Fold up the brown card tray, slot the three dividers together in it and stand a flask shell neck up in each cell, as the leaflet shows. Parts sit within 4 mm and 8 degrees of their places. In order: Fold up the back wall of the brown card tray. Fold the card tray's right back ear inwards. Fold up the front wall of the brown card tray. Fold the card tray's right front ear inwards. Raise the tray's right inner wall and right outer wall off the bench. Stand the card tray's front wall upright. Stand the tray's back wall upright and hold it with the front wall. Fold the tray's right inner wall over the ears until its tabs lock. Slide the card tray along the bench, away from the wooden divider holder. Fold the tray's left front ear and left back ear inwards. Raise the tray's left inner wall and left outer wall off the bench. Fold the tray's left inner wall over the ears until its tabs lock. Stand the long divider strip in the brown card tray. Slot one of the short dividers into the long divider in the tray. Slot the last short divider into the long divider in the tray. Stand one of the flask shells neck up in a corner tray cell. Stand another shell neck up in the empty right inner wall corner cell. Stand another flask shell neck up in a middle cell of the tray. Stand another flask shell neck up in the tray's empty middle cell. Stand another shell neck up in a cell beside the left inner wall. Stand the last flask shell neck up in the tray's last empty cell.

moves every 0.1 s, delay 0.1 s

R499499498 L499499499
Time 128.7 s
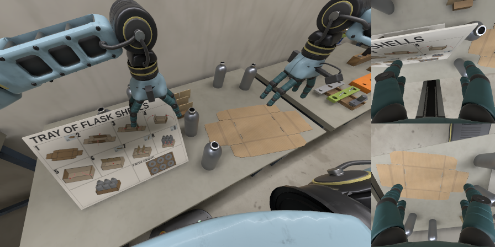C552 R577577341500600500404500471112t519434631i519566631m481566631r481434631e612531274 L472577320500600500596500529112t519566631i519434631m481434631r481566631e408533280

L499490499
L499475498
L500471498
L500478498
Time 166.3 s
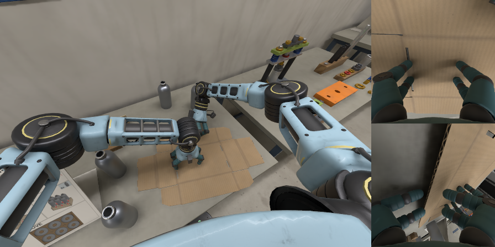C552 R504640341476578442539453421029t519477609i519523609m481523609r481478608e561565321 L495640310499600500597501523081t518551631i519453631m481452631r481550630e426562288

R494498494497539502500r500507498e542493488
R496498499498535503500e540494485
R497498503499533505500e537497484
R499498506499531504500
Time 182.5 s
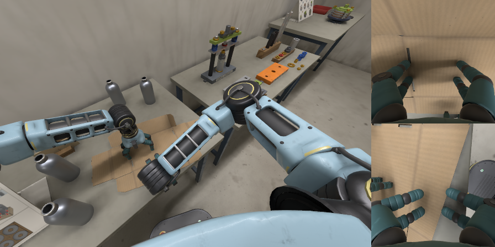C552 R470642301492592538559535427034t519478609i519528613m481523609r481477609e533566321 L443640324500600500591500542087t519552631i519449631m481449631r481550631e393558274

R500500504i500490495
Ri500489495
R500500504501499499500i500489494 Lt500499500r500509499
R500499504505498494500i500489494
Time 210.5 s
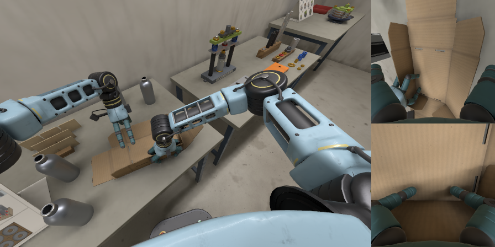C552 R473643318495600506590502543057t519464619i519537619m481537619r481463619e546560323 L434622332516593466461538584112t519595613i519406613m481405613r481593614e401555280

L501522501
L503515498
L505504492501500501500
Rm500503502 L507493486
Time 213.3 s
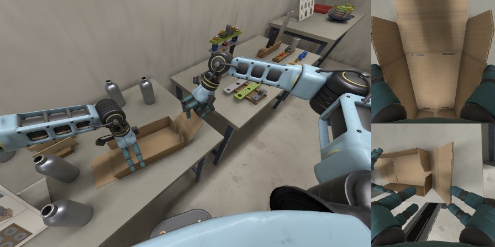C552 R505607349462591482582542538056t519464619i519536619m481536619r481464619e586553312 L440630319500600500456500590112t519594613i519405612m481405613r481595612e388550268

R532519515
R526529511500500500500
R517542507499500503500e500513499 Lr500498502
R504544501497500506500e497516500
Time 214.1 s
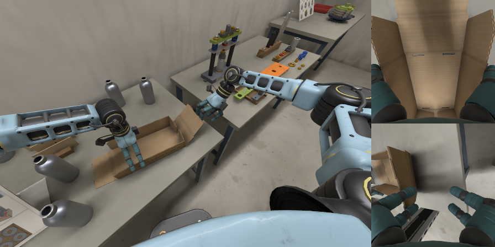C552 R515624355452584477577554536056t519464619i519536619m481536619r481464619e589561310 L440630319500600500456500590112t519595612i519405612m481405613r481596612e388550268

R455487478494500513500 Lm500501500
R462491481496500510500 Lr500496503
R476494488 Lt500502498r500496504
hold
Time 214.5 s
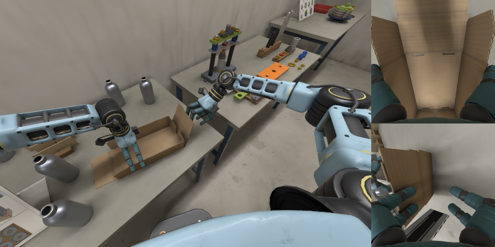C552 R502621349441575471568566532056t519464619i519536619m481537619r481464619e587562311 L440630319500600500456500590112t519595612i519405612m481406613r481595612e388550268

R497499498 Lt500499500m500498498
Lt500498501m500497497r500496503
Lt500499501
Rr500499500 Lt500503498m500496497
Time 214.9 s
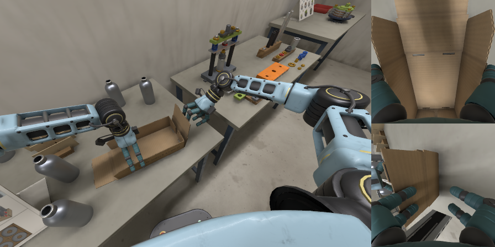C552 R499620348439573471566568531056t519464619i519536619m481537619r481464619e586563311 L440630319500600500457500590112t519592615i519405612m481408614r481595613e388550268

Li500502501m500496496
R500500498r500499501
R501499498 Lm500501500r500501500
Lm500502501r500501499
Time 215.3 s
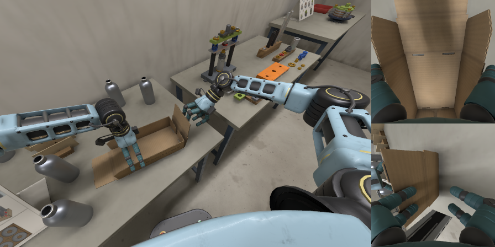C552 R499620348439573471566568532056t519464619i519536619m481537619r481463619e586563311 L440630319500600500456500590112t519595612i519407614m481404611r481592615e388550268

Li500498498m500502501
Lm500499499r500498501
Rr500500499 Lt500499500i500497497r500497502
Li500497497m500496497
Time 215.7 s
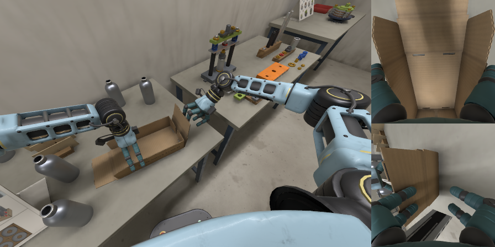C552 R499620347439573471566568531056t519464619i519536619m481537619r481463619e586563311 L440630319500600500456500590112t519595612i519408615m481408615r481596612e388550268

Li500497497m500498498
R496500499 Lt500501499i500496497r500497502
R481501499499497502500 Lt500503497
R466502498498494503500 Lt500504497r500501499
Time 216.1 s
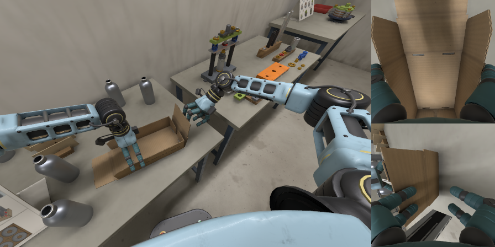C552 R499620347439573471566568531056t519464619i519536619m481537619r481463619e586563311 L440630319500600500456500590112t519591615i519406613m481406613r481592615e388550268

R458505492 Lr500502498
R458508486499497502500r500500501 Lt500501499i500502502
R461513481 Lr500502498
R466516481501500499500 Lr500503497
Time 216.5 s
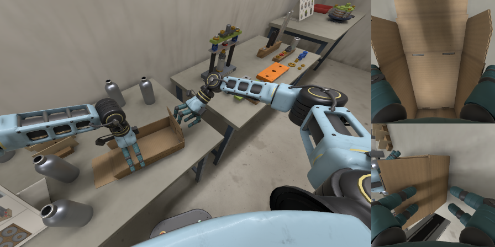C552 R488621346439571466563570533056t519464619i519536619m481537619r481464618e578565315 L440630319500600500457500590112t519595612i519403611m481406613r481592615e388550268

R475516485504500493500 Li500502502m500498499
R484512490507500487500t500499501r500497501 Li500502502r500503497
R491509494510500482500t500499500 Li500503502m500499499
R495507496512500480500e479479511 Lr500503497
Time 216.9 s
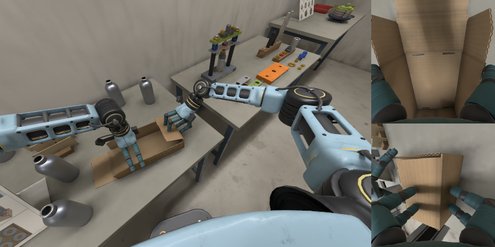C552 R479626341443575468566566536056t519464619i519536619m481537619r481464619e573566317 L440630319500600500456500590112t519593614i519404612m481405612r481593614e388550268

R496508497512500479500e478476510 Lm500501501
R496508497512500479500e473479510 Lt500501499
R497509498512500479500
R498509498512500478500 Li500499499
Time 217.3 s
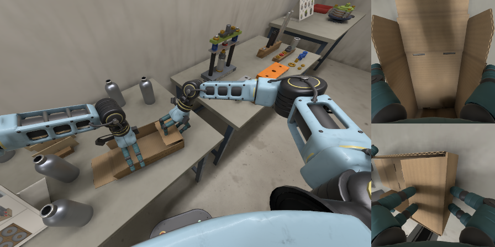C552 R478629340463591479580542543057t519463619i519537619m481537619r481463619e564558321 L440630319500600500456500590112t519594614i519408614m481405613r481594613e388550268

R498509498512500478500 Lt500502499
R498509498512500478500t500500501 Li500498498
R499509499512500479500 Lr500503497
R499509499511500481500 Li500498498
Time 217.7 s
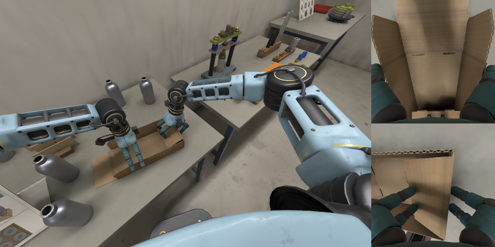C552 R478632340483598490586520547057t519463619i519537619m481537619r481463619e556555322 L440630319500600500456501590112t519595612i519407614m481406613r481594613e388550268

R500506499508500486500r500500499 Lt500499501r500502498
hold
R501501499r500501499 Li500498498
Li500498498
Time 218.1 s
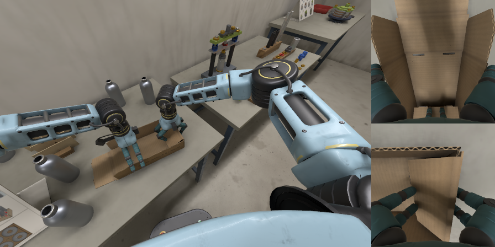C552 R478635340499600499588501548057t519464619i519537619m481537619r481463619e548553323 L440630319500600499456501590112t519595612i519406613m481405613r481596611e388550268

Lt500498501r500499500
Rt500499500i500498499m500498499r500502499 Li500498498
R503504500i500492494m500492494r500508494 Li500498498
R506509502 Lr500502498
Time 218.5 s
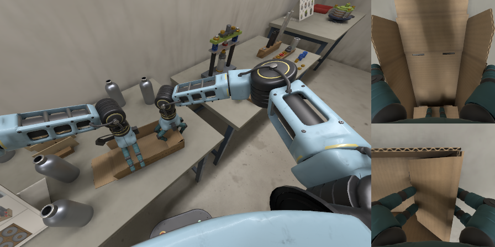C552 R478635340500600500588500548057t519463619i519536619m481537619r481464618e548553322 L440630319500600500456500590112t519593614i519406613m481405613r481593614e388550268

R507511503t500505499i500494500m500494500r500505500 Lt500503497i500498498
R506509503t500507498i500498502 Lr500504496
R505507502t500507497i500496500m500496500r500504500 Lt500505496r500504497
R504505501 Lt500505495r500504496
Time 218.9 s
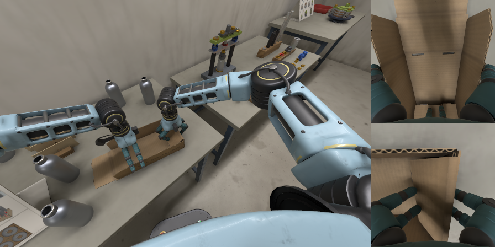C552 R479637341500600500588500548048t519466618i519530616m481530616r481470616e548554323 L440630319500600500456500590112t519591615i519405612m481405613r481593614e388550268

R504505501 Lt500504496i500501500
R504504501t500501499i500498498m500498498r500504498
R504504501 Lr500498502
R504504501t500502498i500498498m500498498 Li500498498
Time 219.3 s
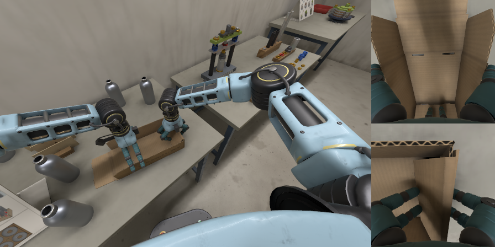C552 R481639342500600500588500548040t519470616i519527615m481527615r481473614e549555323 L440630319500600500457500590112t519594613i519407614m481405613r481597610e388550268

R504503501r500503498 Lr500497502
R504503501t500502498 Li500496496r500497502
R504502501i500498499m500499499r500503498 Li500497497r500498502
R504503501t500502499i500498499m500499499r500503498
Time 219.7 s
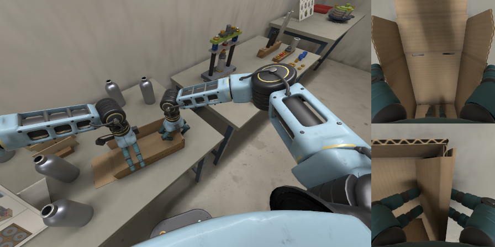C552 R482640342500600500588500548037t519472614i519525613m481525613r481474613e549555322 L440630319500600500456500590112t519594613i519406613m481405613r481594613e388550268

R504503501t500502498i500498498m500498498 Lt500501499i500497497
R503503501r500503498
R503502501t500502498
Rt500503497i500498497m500497497r500504496
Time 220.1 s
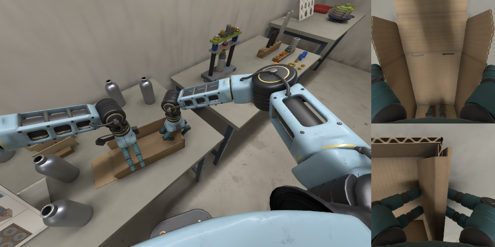C552 R483641343500600500588500548033t519474612i519523611m481523611r481475612e550556322 L440630319500600500457500590112t519594613i519405613m481405613r481595612e388550268

Rt500504496i500496496m500496496r500506495 Lr500498502
Rt500504497i500496496m500495496
Rt500506497i500493496m500493496r500509496
Lr500497502
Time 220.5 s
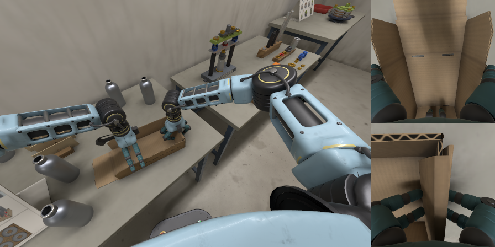C552 R483642343500600500588500548026t519477609i519520608m481520608r481478608e550556322 L440630319500600500457500590112t519594613i519405612m481405613r481595612e388550268

R500499499499500502500t500505498i500494497m500494497r500508497 Lm500501500
R500498499497500506500t500505498i500494497m500494497r500508497 Lr500497502
R500498499495500510500m500493496r500508496 Li500499499r500499501
R500497499494500512500i500493496r500509496
